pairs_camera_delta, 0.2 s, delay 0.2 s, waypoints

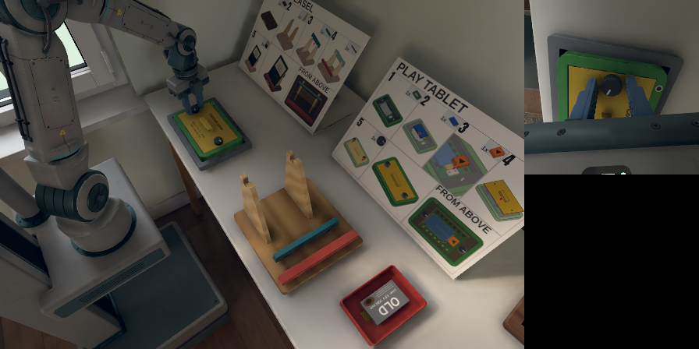R -207 -206 991, 1 60 80, 69 -58 43, 34. Camera 1473, -2 -60 -80

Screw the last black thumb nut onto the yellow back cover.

position x=+0 y=+0 z=-1 rotation rx=-0.8 ry=-34.6 rz=-45.7
